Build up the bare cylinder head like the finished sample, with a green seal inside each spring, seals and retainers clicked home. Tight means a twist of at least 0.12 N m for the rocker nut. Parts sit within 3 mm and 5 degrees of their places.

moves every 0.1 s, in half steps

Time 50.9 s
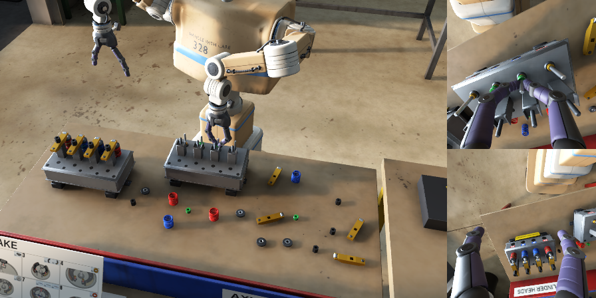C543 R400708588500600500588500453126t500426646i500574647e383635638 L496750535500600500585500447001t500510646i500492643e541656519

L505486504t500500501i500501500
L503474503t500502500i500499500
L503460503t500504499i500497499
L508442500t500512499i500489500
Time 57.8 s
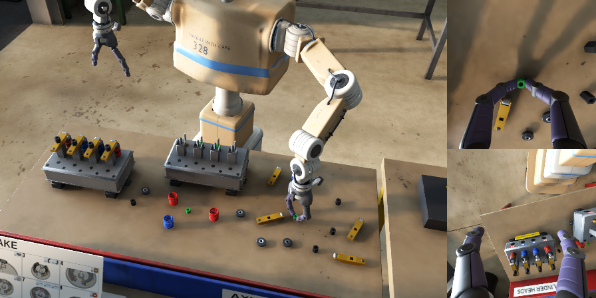C543 R400708588500600500588500453126t500426646i500574647e383635639 L561779478501600500558499419011t500513646i500486646e588679516

L485464517
L471452531i500510496
L456442548
L446438560502498501500
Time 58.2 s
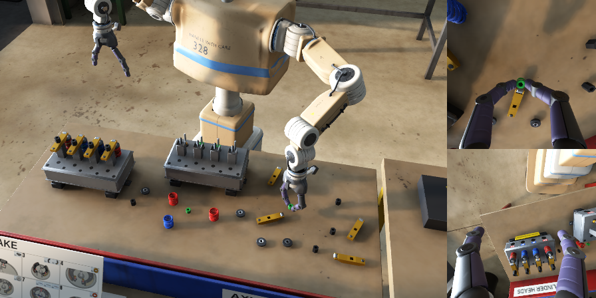C543 R400708588500600500588500453126t500426646i500574647e383635639 L555770485500600499558499419011t500513645i500485646e591674517

L441438565e490464499
L438438568e480464497
L438438568e476460496
L438438568502498501500e464454496
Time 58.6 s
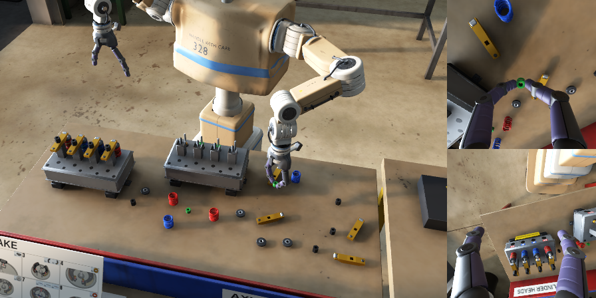C543 R400708588500600500588500453126t500426646i500574647e383635639 L543757498500600499559499419011t500513645i500486646e588667517

L437440570e455446498
L434440573e448444500
L435444571502498501500e444452501
L435448571e436450505
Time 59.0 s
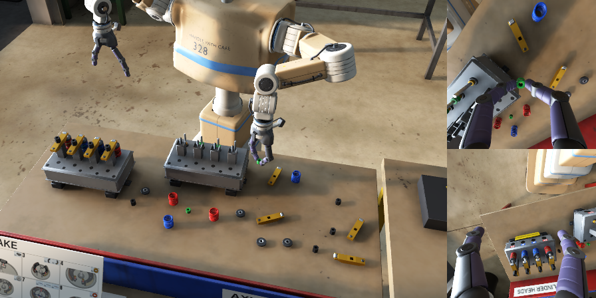C543 R400708588500600500588500453126t500426646i500574647e383635639 L529745512500600499560499420011t500513645i500486646e579656517

L432454575e429448510
L432462575e429458510
L440476569502498501500
L454492554
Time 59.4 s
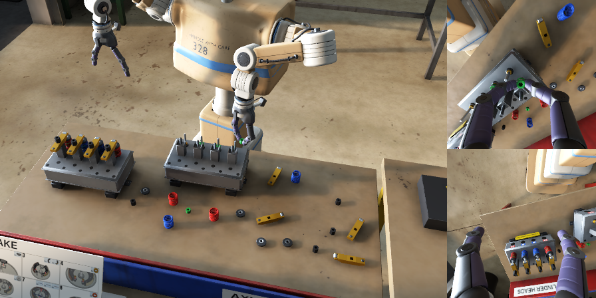C543 R400708588500600500588500453126t500426646i500574647e383635639 L515738527500600499561499421011t500513645i500486646e564647519

L470504535
L485504519
hold
hold
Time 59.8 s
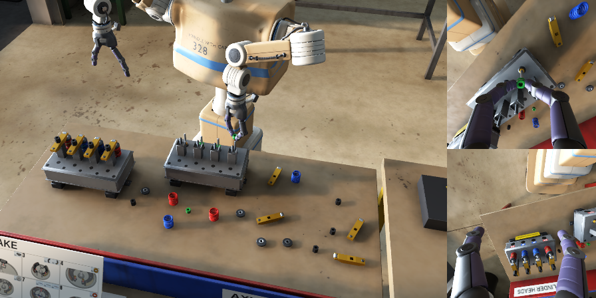C543 R400708588500600500588500453126t500426646i500574647e383635639 L511739532500600500561500421011t500513645i500486646e559647519

hold
hold
hold
L504498501
hold
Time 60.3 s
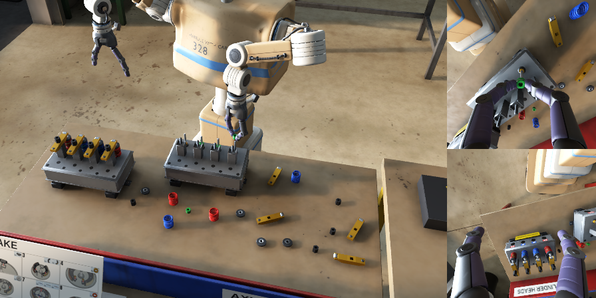C543 R400708588500600500588500453126t500426646i500574647e383635639 L511739532500600500561500421011t500513645i500486646e559647519

hold
L502498501
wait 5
L502502501
L504506501
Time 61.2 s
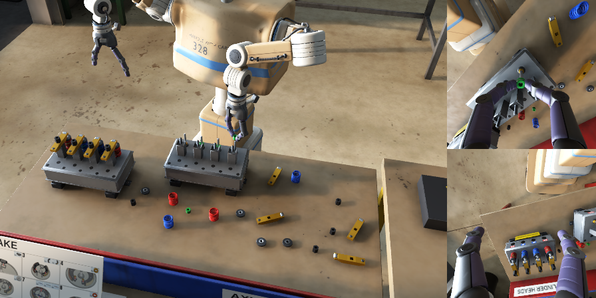C543 R400708588500600500588500453126t500426646i500574647e383635639 L511739532500600500561500421011t500513645i500486646e559647519

L504510501
L502516501
L502528501
L501538502
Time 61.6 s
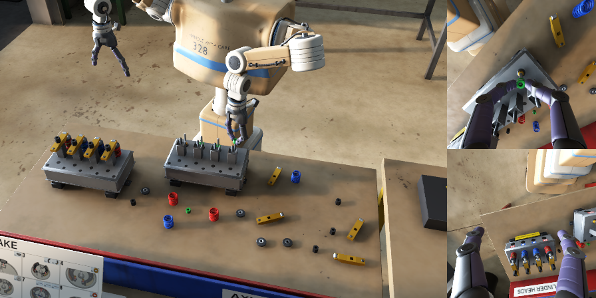C543 R400708588500600500588500453126t500426646i500574647e383635639 L511744532500600500561500421011t500513645i500486646e558650518

L501542502
L502542501
L502528501
L501514502
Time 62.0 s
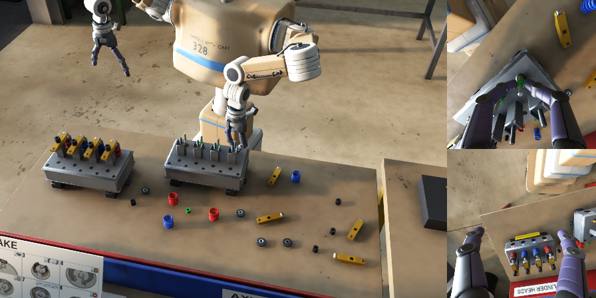C543 R400708588500600500588500453126t500426646i500574647e383635639 L511752531500600500561500421011t500513645i500486646e556656516

L501504502
hold
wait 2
Lt500497499i500505498
Lt500499500i500501500
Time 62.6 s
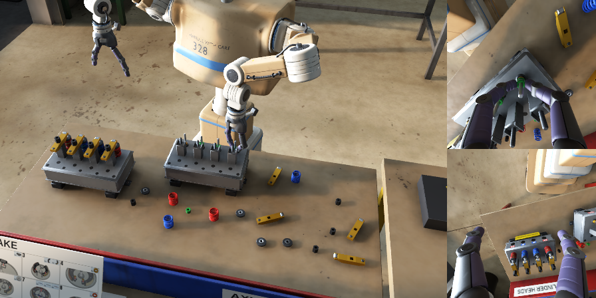C543 R400708588500600500588500453126t500426646i500574647e383635639 L511752532500600500561500421011t500513645i500486646e556657516

Lt500502500i500498500
Lt500504500i500496500
hold
Lt500504500
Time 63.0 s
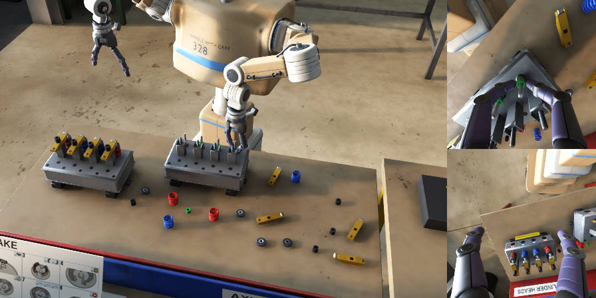C543 R400708588500600500588500453126t500426646i500574647e383635639 L511752532500600500561500421019t500517646i500482646e556657516

Lt500503500
hold
L503494503i500499500
L501486502t500501500
L501480502e500482506
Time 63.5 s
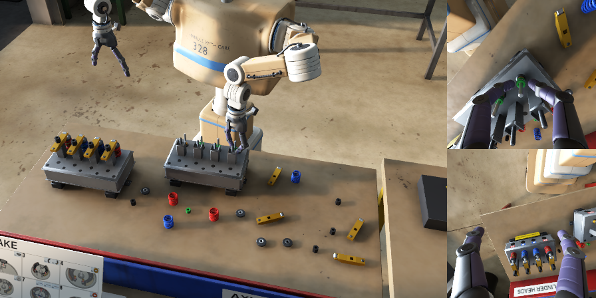C543 R400708588500600500588500453126t500426646i500574647e383635639 L511751532500600500561500421023t500520646i500481646e556656516

L501480502
L501486502
hold
hold
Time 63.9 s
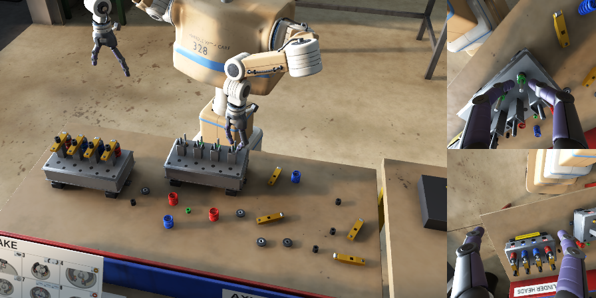C543 R400708588500600500588500453126t500426646i500574647e383635639 L511749532500600500561500421023t500521646i500480646e556653517

hold
Lt500495500i500504500
hold
Lt500495500
Lt500495500i500504500
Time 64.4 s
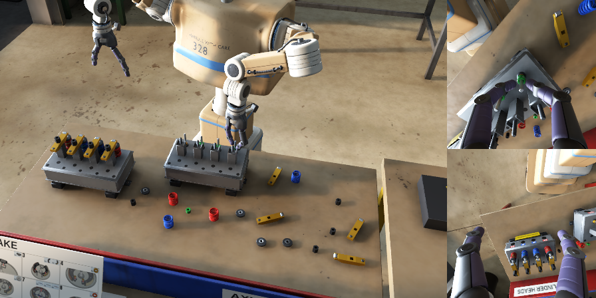C543 R400708588500600500588500453126t500426646i500574647e383635639 L511749532500600500561500421015t500516646i500484646e556653517

Lt500496500
Lt500495500i500504500
Lt500496500i500504500
Lt500498500i500504500
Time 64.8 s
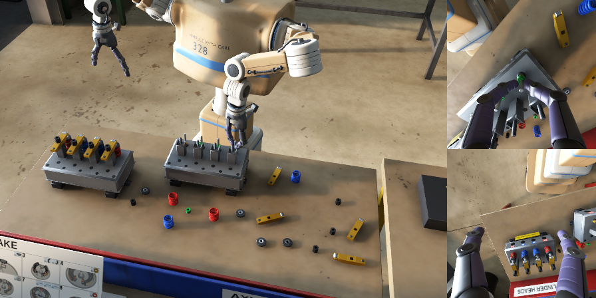C543 R400708588500600500588500453126t500426646i500574647e383635639 L511749532500600500561500421006t500511646i500488646e556653517

Lt500501500i500504501
Li500501501
Lt500495498i500505498
Lt500490496i500510494
Lt500488495i500515492
Li500514493
L501500502
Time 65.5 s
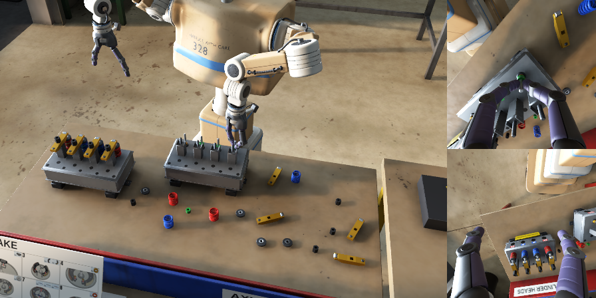C543 R400708588500600500588500453126t500426646i500574647e383635639 L511749532500600500561500421002t500509646i500491646e556653517

L501504502
L501512502
L501518502
L502522501
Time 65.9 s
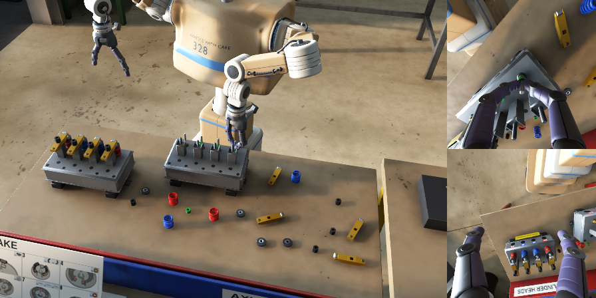C543 R400708588500600500588500453126t500426646i500574647e383635639 L511750532500600500561500421001t500510646i500492644e556654516

L502526501
L502526499
hold
hold
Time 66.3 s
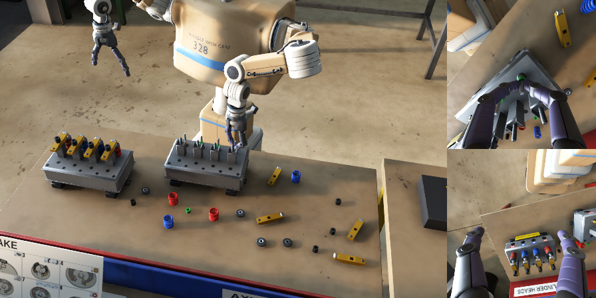C543 R400708588500600500588500453126t500426646i500574647e383635638 L511751532500600500561500421001t500510645i500492643e556655516

hold
hold
L502504501t500492497i500509498
L502486501t500497499i500503499
L502472501t500501500i500499500
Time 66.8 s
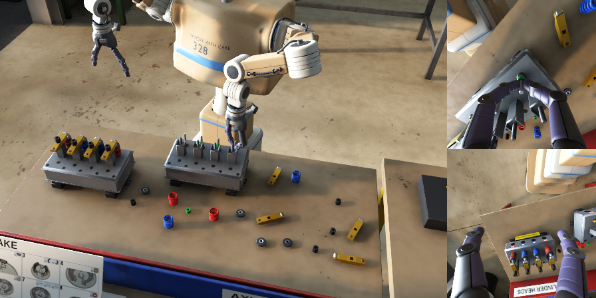C543 R400708587500600500588500453126t500426646i500574647e383635638 L511750532500600500561500421003t500510645i500491644e556654516

L503460505t500503500i500498499
L504444507t500505500i500497499
L502432501500502500500t500512500i500490501
L494434469500506500500i500491502
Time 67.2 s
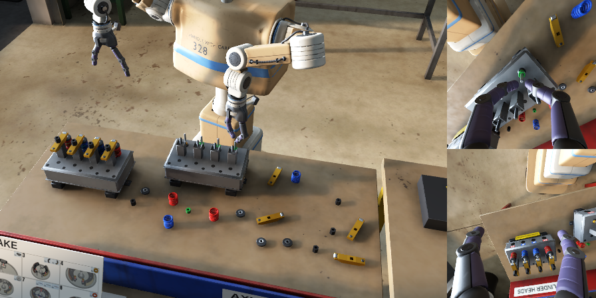C543 R400708588500600500588500453126t500426646i500574647e383635639 L511739532500600500561500421014t500516645i500486644e559648519

L484450438500510500500i500493502e503472513
L479480416500510500500i500496502
L476506406498510499500
L478524405498510499500t500500501i500498501
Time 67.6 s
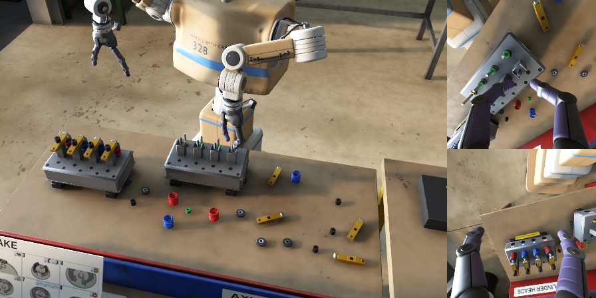C543 R400708588500600500588500453126t500426646i500574647e383635639 L507734516500600500555500417028t500523645i500479646e558645520

L479530411498510499500
L484530429498510499500
L490524452
L495516474498504501500
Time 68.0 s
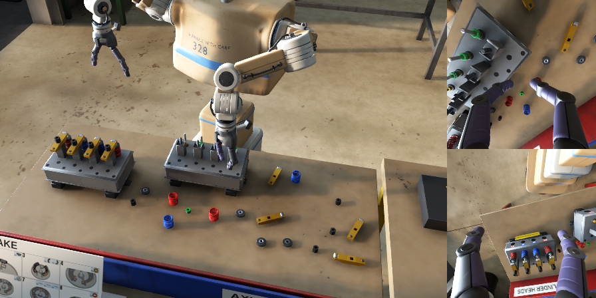C543 R400708588500600500588500453126t500426646i500574647e383635639 L503740500501600501550500413028t500523646i500478647e551651519

L499508489
hold
hold
hold
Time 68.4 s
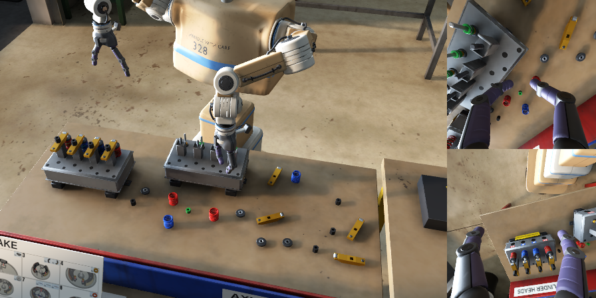C543 R400708588500600500588500453126t500426646i500574647e383635639 L502741499500600500549500413028t500523646i500478647e550652518

B501499500
B505492500
B513480500
B521467500
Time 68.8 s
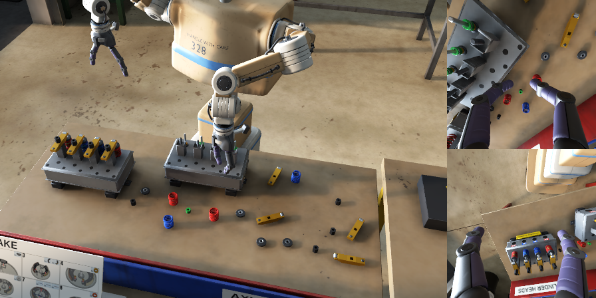C543 R397708587499600500588500453126t500426646i500574647e379635638 L499741498499600500549500413028t500523646i500478647e545652518

B526460499
L495498503 B527458499
B523464499
B516475500
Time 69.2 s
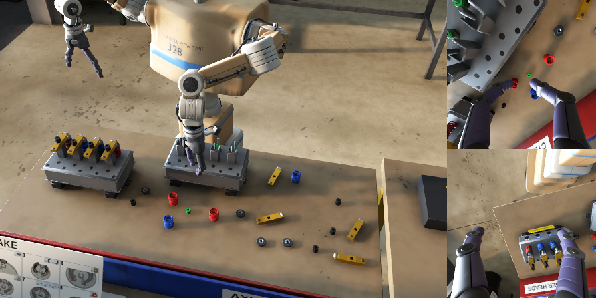C543 R374709586501600500588499453126t500426646i500574647e359635637 L477741497500600500549500413028t500523646i500478647e526652516

B507489500
hold
hold
hold
